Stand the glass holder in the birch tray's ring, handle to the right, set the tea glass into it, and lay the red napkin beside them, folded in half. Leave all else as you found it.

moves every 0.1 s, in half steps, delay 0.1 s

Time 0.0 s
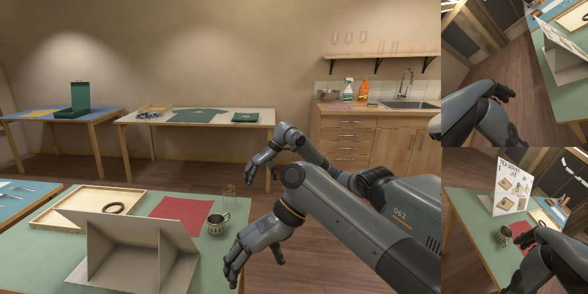C521 R539630485499600500402499479096t517487622i529606624m506607625r482607621e627643501 L515614358500600500598500521096t517513622i529394623m506393625r482393621e585584288

hold
R489506496500506500500
R470514488500516500500
R445526480500528500500
R423538472500540500500
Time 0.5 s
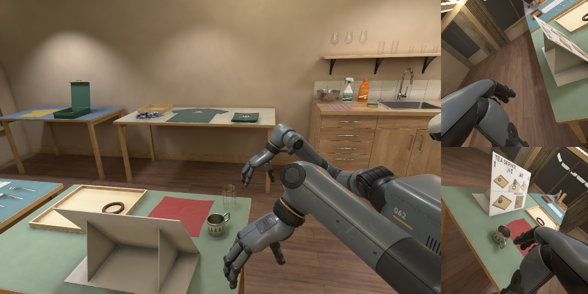C521 R533633483500600499400500491096t517487622i529606623m506607625r482607621e625641502 L516614359500600500598500521096t517513622i529394623m506393625r482393621e585584288

R408546466500548500500
R400550463501550502500
R399550461501550502500
R403548463501550502500
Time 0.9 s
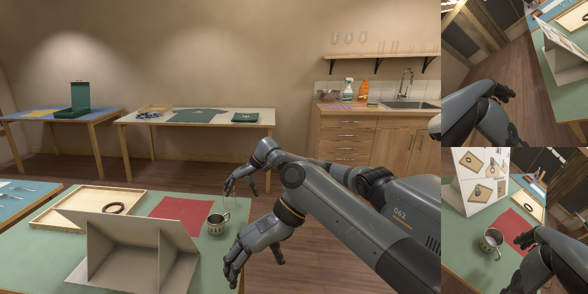C521 R512643475501600500404501527096t517487622i529606623m506607625r482607621e612630505 L515614358500600500598500521096t517513622i529394623m506393625r482393621e585584288

R408546466501548502500
R412542471500546503500
R419536476500542503500
R435530478500534503500
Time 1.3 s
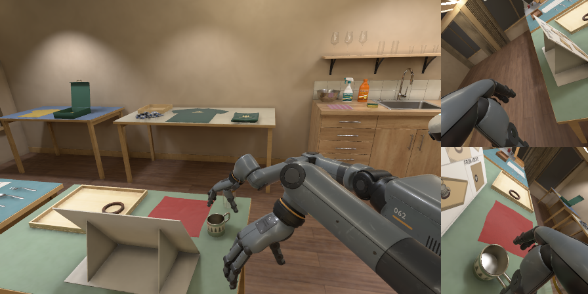C521 R493652469501600500418501557096t517487622i529606623m506607625r482607621e591622500 L515614358500600500598500521096t517513622i529394623m506393625r482393621e585584288

R458520483501522502500
R481508490
hold
hold
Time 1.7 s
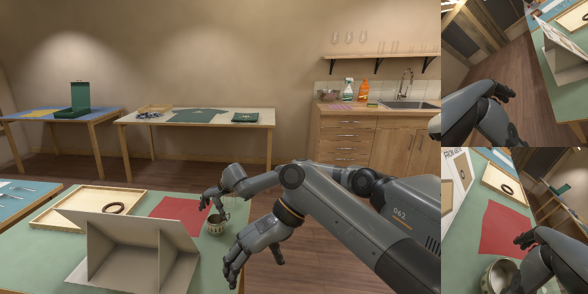C521 R487655466501600500424500565096t517487622i529606623m506607625r482607621e584626495 L515614358500600500598500521096t517513622i529394623m506393625r482393621e585584288

hold
R508512501
R516526500
R513536500
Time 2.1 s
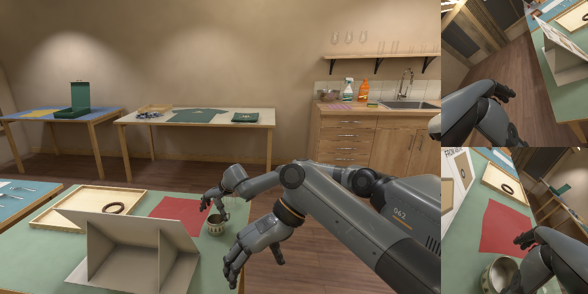C521 R489658467500600500424500565096t517487622i529606623m506607625r482607621e586626496 L515614358500600500598500521096t517513622i529394623m506393625r482393621e585584288

R506540501
R502542499
R500536500
R502522499
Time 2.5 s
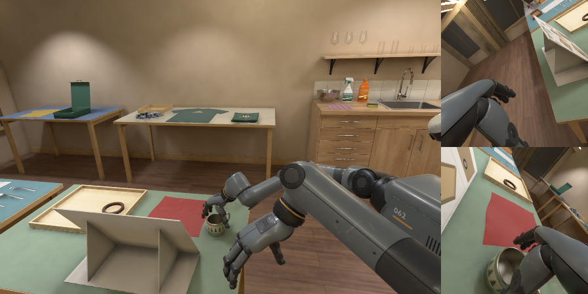C521 R490666467500600500424500565096t517487622i529606623m506607625r482607621e588629496 L515614358500600500598500521096t517513622i529394623m506393625r482393621e585584288

hold
hold
Rt500502501i500498501m500497500r500497500
Rt500504501i500496501m500495500r500495500
Rm500495500
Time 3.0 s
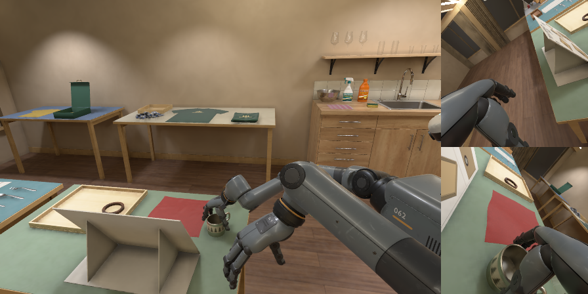C521 R490667466500600500424500565096t517489623i529604624m506604625r482604621e588630496 L515614358500600500598500521096t517513622i529394623m506393625r482393621e585584288

Rt500504501i499495501m500495500r500495500
Rt500508501i499494500m500495500r500495500
Rm500495500r500495500
Ri500496500m500495500r500495500
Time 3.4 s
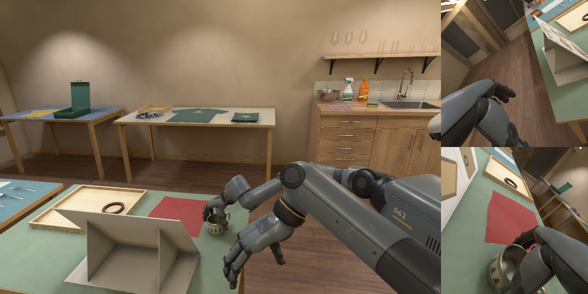C521 R490667466500600500424500565086t517496624i528597625m506599625r483598621e588630496 L515614358500600500598500521096t517513622i529394623m506393625r482393621e585584288

Rt500503500i500495500m500495500r500495500
Rt500503500m500495500r500495500
Rt500503500i500496500m500495500r500495500
Rt500503500i500496500m500495500r500495500
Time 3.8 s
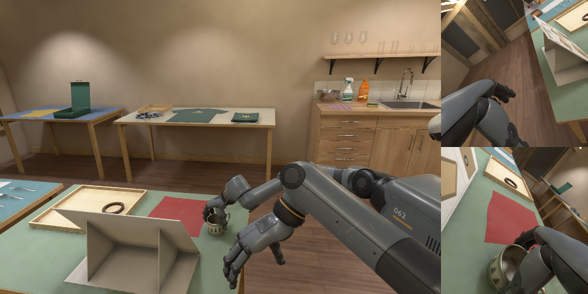C521 R490667466500600500424500565074t517501624i528591625m506592625r483592621e588630496 L515614358500600500598500521096t517513622i529394623m506393625r482393621e585584288

Rt500503500i500495500m500495500r500495500
Rt499503500m500495500r500495500
Rt499499500i500500499m500500501r500495500
R500500500t500514500i500493500m500497500
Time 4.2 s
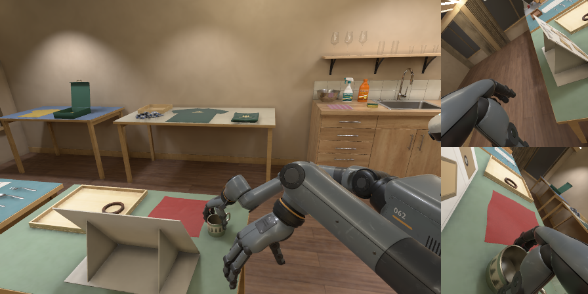C521 R490667466500600500424500565069t517502624i527588625m506588625r484585621e588630496 L515614358500600500598500521096t517513622i529394623m506393625r482393621e585584288

Rt502530498i499485500m500492499
Rt503541494i498478499m500488498
Ri498478498m500487498
Rt504539493i498476497m500485497r500498500
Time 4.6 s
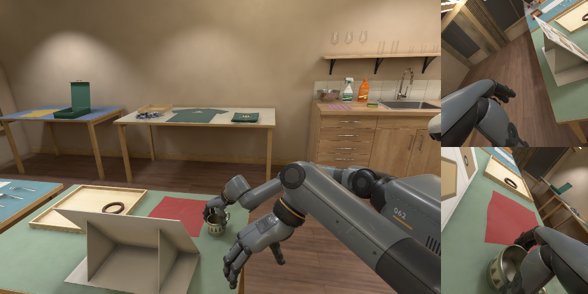C521 R490667466500600500424500565065t516507624i527588625m506589625r484584621e588630496 L515614358500600500598500521096t517513622i529394623m506393625r482393621e585584288

hold
hold
R500480500m500485498
R500458500
R500428500
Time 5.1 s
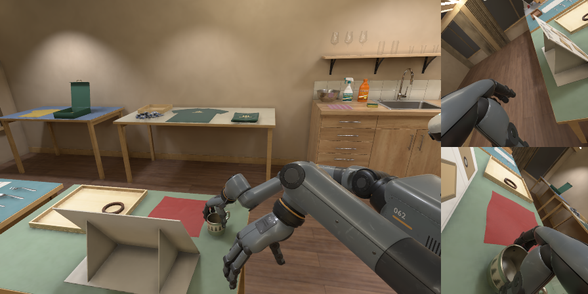C521 R490663467500600500424500565065t516507624i527587625m506589625r484582621e587629496 L515614359500600500598500521096t517513622i529394623m506393625r482393621e585584288

R502406499e486464501
R500390500e480458498
R500390500e477462493
R500412500e482472494
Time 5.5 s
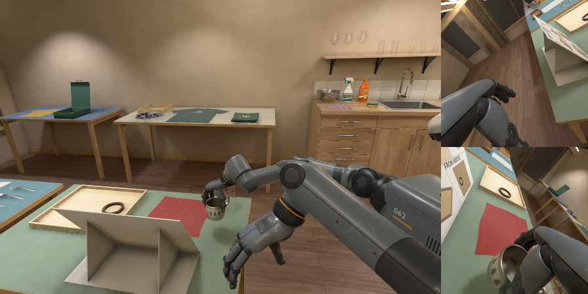C521 R490641467500600500424500565065t516507624i527587625m506589625r484582621e584621496 L515614358500600500598500521096t517513622i529394623m506393625r482393621e585584288

R500440500t506538493e485478494
R500468500
hold
hold
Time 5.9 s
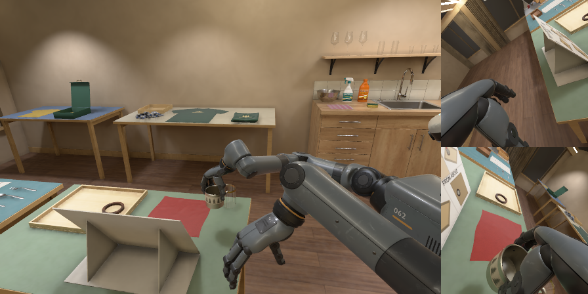C521 R490633467500600500424500565065t518507624i527588625m506589625r484582621e582618495 L515614358500600500598500521096t517513622i529394623m506393625r482393621e585584288

hold
B500500498
B501500494
B502500487
B504500479
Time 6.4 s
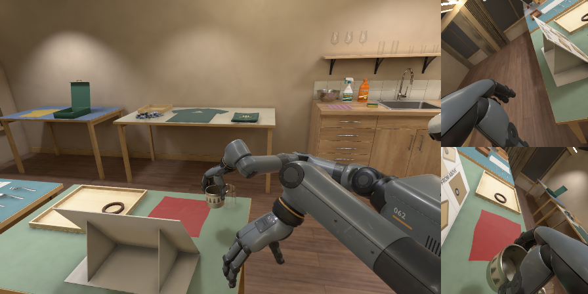C521 R490633468500600500425500566065t518507624i527588625m506589625r484582621e582618496 L515614360500600500598500520096t517513622i529394623m506393625r482393621e585584288

L500500503 B505500471
R500500503 B505500465
B506500460
B508500454
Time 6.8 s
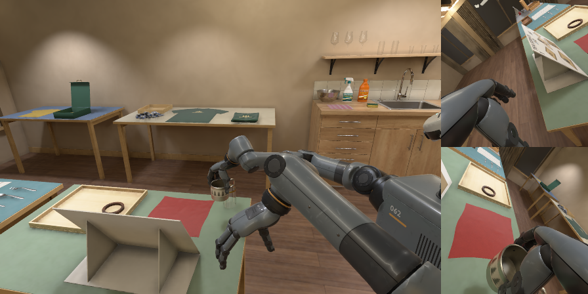C521 R498633485500600500432500573065t518507624i527588625m506589625r484582621e593618502 L511614374500600500600500510096t517513622i529394623m506393625r482393621e572584296

R501498502500502500500 B509500448
L498500501 B509499443
R501500502 B510499438
B511499434
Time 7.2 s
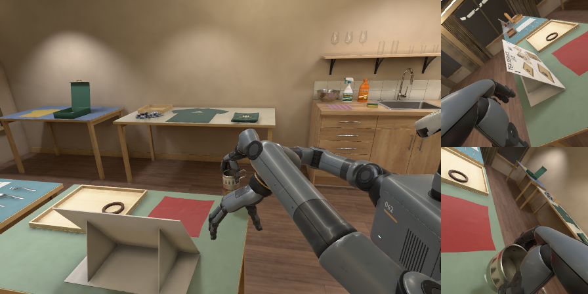C521 R513633509501600500446500584065t518507624i527588625m506589625r484582621e609618510 L507614398500600500600500493096t517513622i529394623m506393625r482393621e554584311

R503498500 B512499430
B513499426
L501500502 B513499422
B513499419
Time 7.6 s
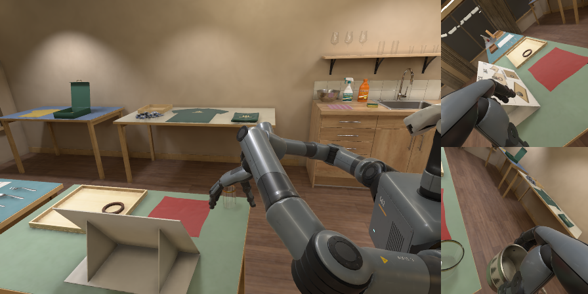C521 R538633536501600500466500594065t518507624i527588625m506589625r484582621e632618516 L508614429501600500596500471096t517513622i529394623m506393625r482393621e535584334

B513499417
R503498500 B514499416
B514499415
B514499414
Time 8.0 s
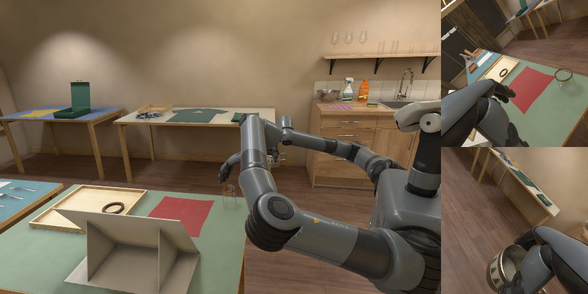C521 R574633559500600500490500600065t518507624i527588625m506589625r484582621e660618517 L518614463500600500586500448096t517513622i529394623m506393625r482393621e520584364

B514499414
B514499416
B514499417
B514499419
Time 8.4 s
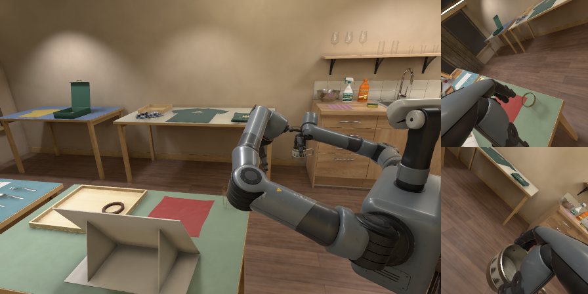C521 R614633573500600500516500599065t518507624i527588625m506589625r484582621e687618510 L536614495500600500570500428096t517513622i529394623m506393625r482393621e513584398

B513499421
B512499424
B512499428
B512499432
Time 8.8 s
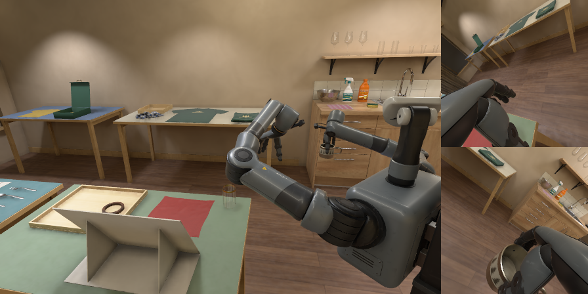C521 R653633577500600500538500592065t518507624i527588625m506589625r484582621e710618498 L559614518500600500551500414096t517513622i529394623m506393625r482393621e514584430

L499500498 B511499437
R497498500 B510499442
B509499447
B508499452
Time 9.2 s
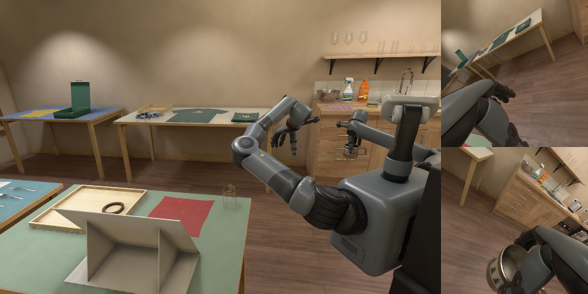C521 R680633574500600500552500585065t518507624i527588625m506589625r484582621e721618489 L578614531500600500537500407096t517513622i529394623m506393625r482393621e519584448

R499498498t503538493 B507499458
B506499465
R497498500 L496500498 B504499471
B503499478
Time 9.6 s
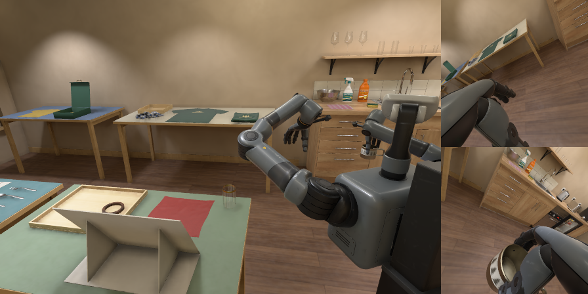C521 R701633568500600500563500578065t517507624i527588625m506589625r484582621e733618477 L594614539500600500525500403096t517513622i529394623m506393625r482393621e526584467

B503499484
R497498500 L497498497 B502499491
hold
B505499500
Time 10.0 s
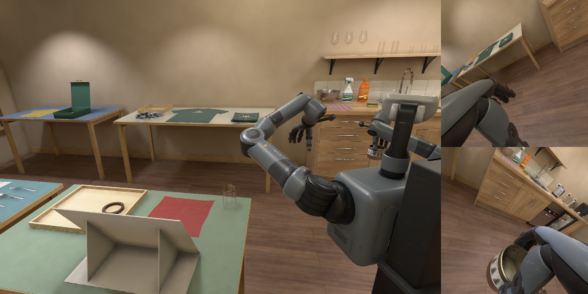C521 R706634567500600499565500576065t517507624i527588625m506589625r484582621e735618475 L598614541500600500521500402096t517513622i529394623m506393625r482393621e528584471

B512499500
B519499501
B526499504
L499502506 B533500506
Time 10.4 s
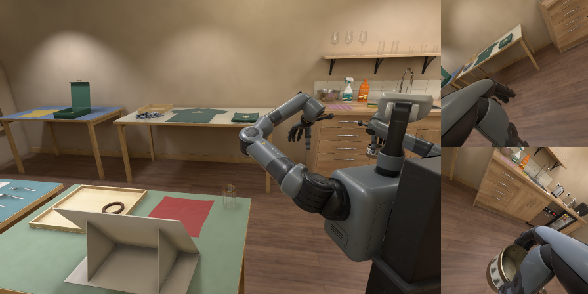C521 R706633573500600500566500575065t517507624i527588625m506589625r484582621e734618481 L598614548500600500520500402096t517513622i529394623m506393625r482393621e527584479

B539500507
B545500506
B551500505
B555500505
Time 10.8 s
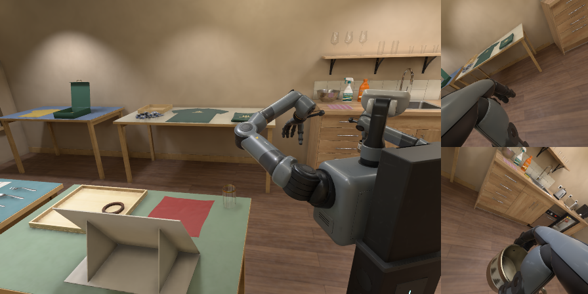C521 R701633592500600500566500575065t517507624i527588625m506589625r484582621e729618500 L593614567500600500521500402096t517513622i529394623m506393625r482393621e523584498

B559501505
B563501505
B567501504
B569501502
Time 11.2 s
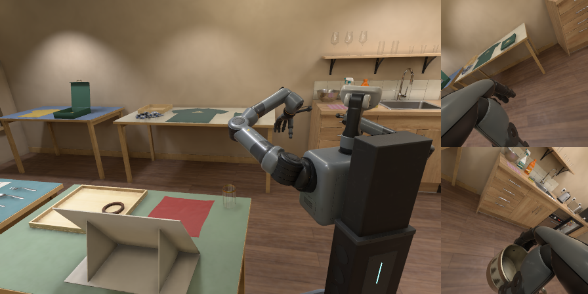C521 R695633619500600500566500576065t517507624i527588625m506589625r484582621e723618527 L587614593500600500521500402096t517513622i529394623m506393625r482393621e516584523

B571501502
B572501501
B572501501
B571501500
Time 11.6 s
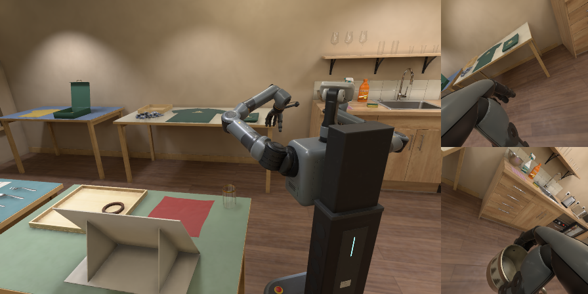C521 R687633650500600500565500576065t517507624i527588625m506589625r484582621e716618558 L579614624500600500522500402096t517513622i529394623m506393625r482393621e509584553

B570501500
B569501499
B566501499
B563500498
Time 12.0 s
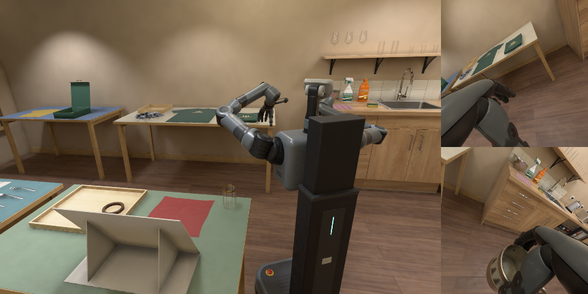C521 R680633680500600499565500576065t517507624i527588625m506589625r484582621e709618588 L572614653500600500522500403096t517513622i529394623m506393625r482393621e502584582

B559500498
B555500499
B550500500
B544500500
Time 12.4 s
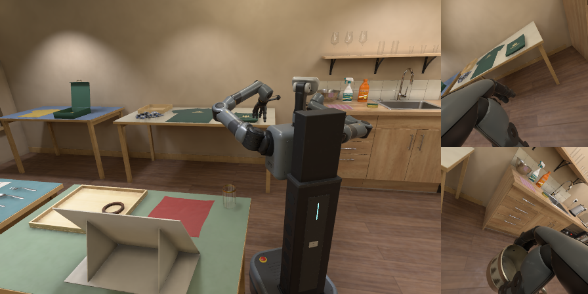C521 R675633703500600499565500576065t517507624i527588625m506589625r484582621e704618611 L567614677500600500522500402096t517513622i529394623m506393625r482393621e497584606

B538500500
B532500500
Rt505538493i498475498 B526500500
B519500500
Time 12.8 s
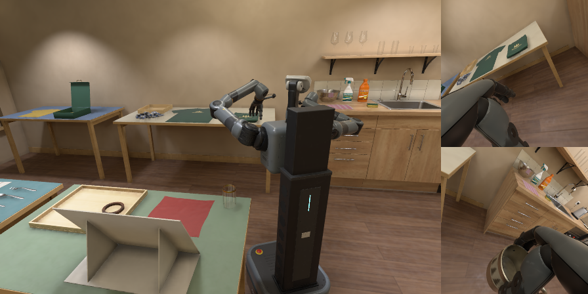C521 R671633717500600499565500576065t517507624i527588625m506589625r484582621e701618625 L564614691500600500522500402096t517513622i529394623m506393625r482393621e494584620

B511500500
B505500501
B503500504
B507500510
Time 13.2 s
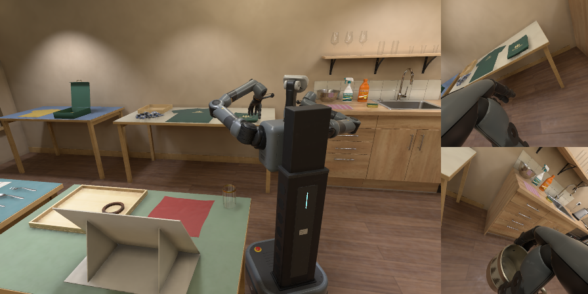C521 R670633720500600500565500576065t518507624i527588625m506589625r484582621e700618629 L563614694500600500522500403096t517513622i529394623m506393625r482393621e493584623

B514501518
R497502505500498500500 B521501526
R494502505 L494504505 B527501532
B532501537
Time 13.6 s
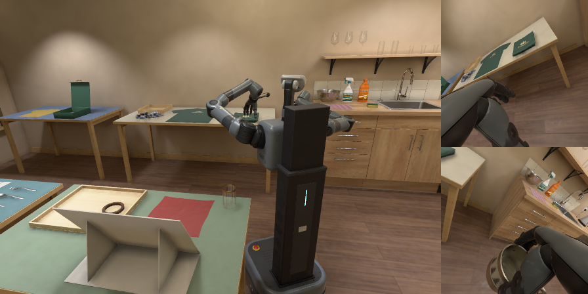C521 R656633734500600500558500581065t518507624i527588625m506589625r484582621e692618644 L551614699500600500529500404096t517513622i529394623m506393625r482393621e486584624

R497498500 B537502544
L497500500 B541502550
B546503555
B551503559
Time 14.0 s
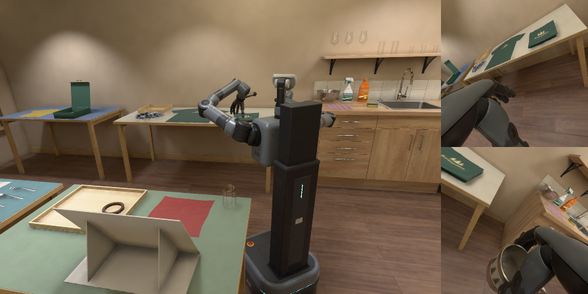C521 R624633758500600500546500589065t518507624i527588625m506589625r484582621e673618676 L524614708500600500543500410096t517513622i529394623m506393625r482393621e472584624

B555504565
R496498501 B558504569
L496500498 B561505573
R496498498 B564505575
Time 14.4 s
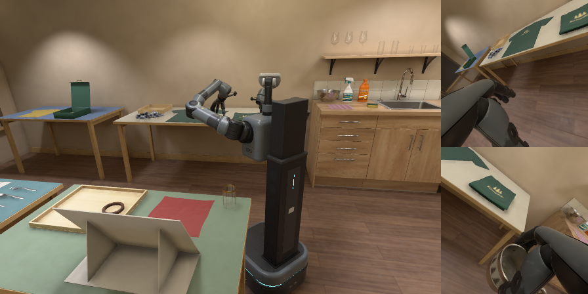C521 R579633782500600500529500596065t518507624i527588625m506589625r484582621e648618705 L491614715500600500559500419096t517513622i529394623m506393625r482393621e457584623

B567505578
B568505579
B569506582
B569506584
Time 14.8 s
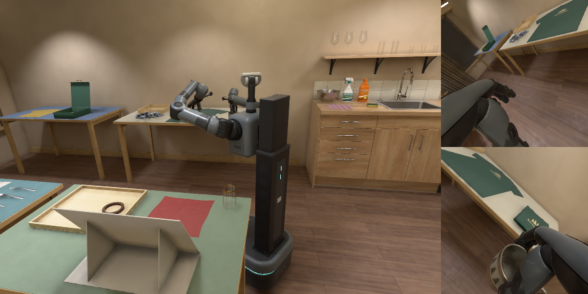C521 R506634802500600500502500600065t518507624i527588625m506589625r484582621e587618749 L440614713500600500579500438096t517513622i529394623m506393625r482393621e430584614

B570506583
B569506581
B569506581
B568506579
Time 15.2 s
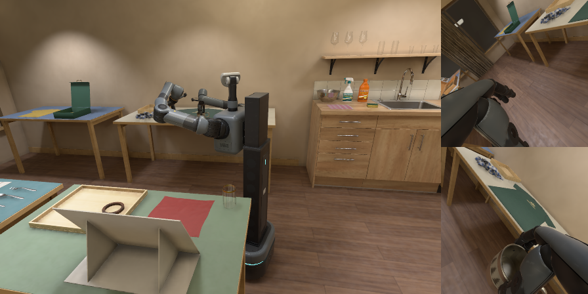C521 R436634801500600500476500597065t518507624i527588625m506589625r484582621e528618770 L394614698500600500592500460096t517513622i529394623m506393625r482393621e410584599

B566505576
B563505574
B560505572
Rt503538493i498475497 B557505567
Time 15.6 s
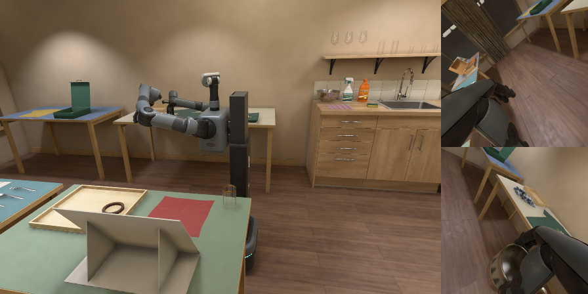C521 R374634784500600500454500589065t518507624i527588625m506589625r484582621e470618776 L357614674501600500599499483096t517513622i529394623m506393625r482393621e396584583

B553504561
B549504555
R506496501 B545503550
L503498500 B540503543
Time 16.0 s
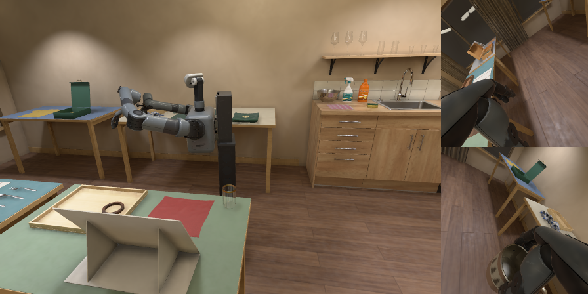C521 R328634760500600500438500578065t517507624i527588625m506589625r484582621e424618771 L333614649500600500600499502096t517513622i529394623m506393625r482393621e388584567

B535502536
L504498502 B530502530
R504498502 L504498502 B524501522
B519501515
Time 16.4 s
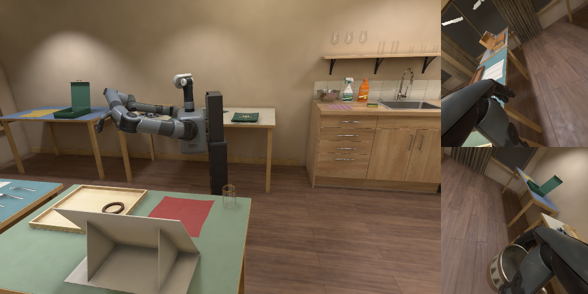C521 R303634742500600500429500571065t517507624i527588625m506589625r484582621e397618764 L320614632500600501599499513096t517513622i529394623m506393625r482393621e384584557

R507496505 L505498503 B513501509
B507501504
R504498502 B501501502
B499501508
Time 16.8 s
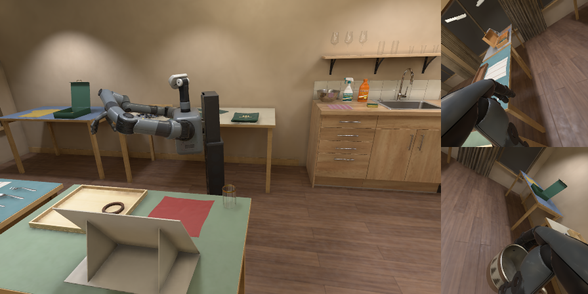C521 R298633739500600500428500570065t517507624i527588625m506589625r484582621e392618762 L316615630500600500599499515096t517513622i529394623m506393625r482393621e382584555

B499501519
R499498496 L500498497 B500501531
B500501540
R498498494 L498500494 B500501547
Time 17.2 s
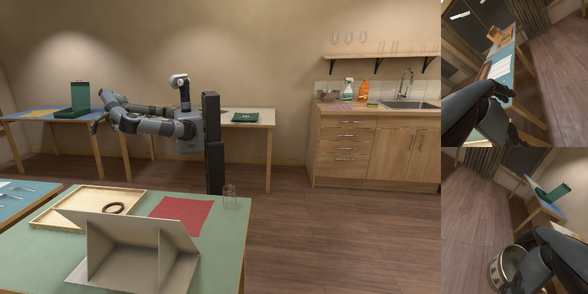C521 R292633727500600500423500564065t517507624i527588625m506589625r484582621e384618757 L318614620500600500597500522096t517513622i529394623m506393625r482393621e389584550

B500501552
B500501558
L503500497 B500501564
R500498497 B499501570
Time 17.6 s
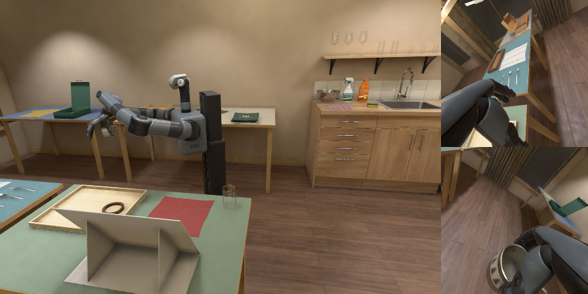C521 R280633698500600500413500550065t517507624i527588625m506589625r484582621e365618743 L325614596500600500592500539096t517513622i529394623m506393625r482393621e407584540

R500498497 B499501575
B499501579
R502498499 B499501582
B499501582
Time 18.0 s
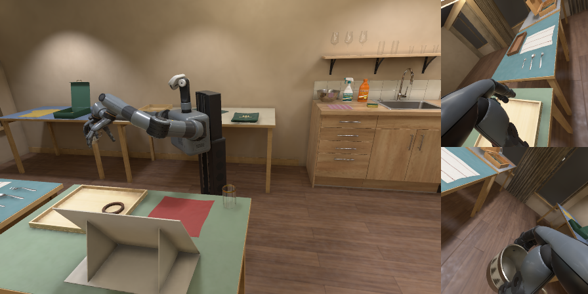C521 R273633656500600500404500529065t517507624i527588625m506589625r484582621e346618719 L341614567500600500581500559096t517513622i529394623m506393625r482393621e433584531

B499501583
B499501582
B499501580
B499501576
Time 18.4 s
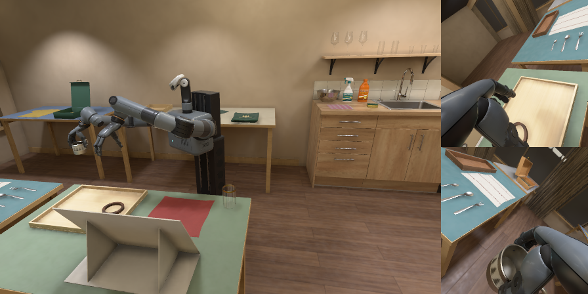C521 R276633610500600500400500504065t517507624i527588625m506589625r484582621e331618690 L364614541500600501564500577096t517513622i529394623m506393625r482393621e462584529

B498501572
B498501567
B498501562
B499501555
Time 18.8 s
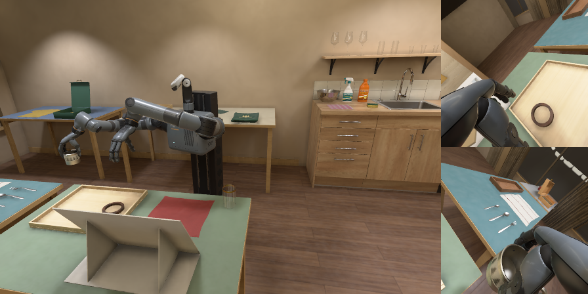C521 R288633575500600500401500484065t517507624i527588625m506589625r484582621e325618664 L387614525500600500547500588096t517513622i529394623m506393625r482393621e486584533

R500498503 B499501547
L498500501 B499502539
B498502530
B498502521
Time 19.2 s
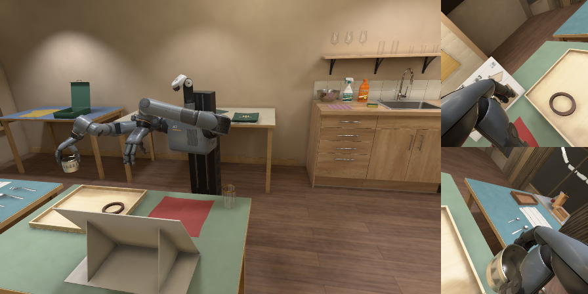C521 R298633555500600500404500472065t517507624i527588625m506589625r484582621e324618648 L403614517500600501536500593096t517513622i529394623m506393625r482393621e500584537

R498498504 L498498501 B499502512
L497498503
R498500501
hold
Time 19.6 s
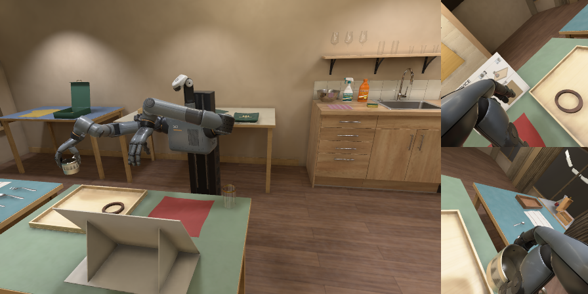C521 R300633551500600500405500470065t517507624i527588625m506589625r484582621e324618645 L405614516500600500534500594096t517513622i529394623m506393625r482393621e502584539

hold
hold
hold
hold
R514502491500492500500 L523508499 B500500500
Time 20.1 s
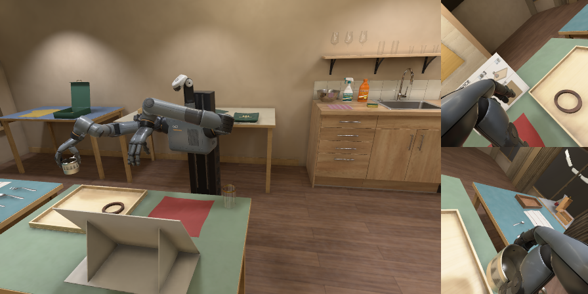C521 R300633552500600500405500470065t517507624i527588625m506589625r484582621e324618645 L405614517500600500534500594096t517513622i529394623m506393625r482393621e501584539

R530506480500482500500 L551516500500498500500
R555514466500470500500 L582524500500496500500
R571520455500460500500 L604530498500494500500
R584524447500450500500 L615536499500494500500
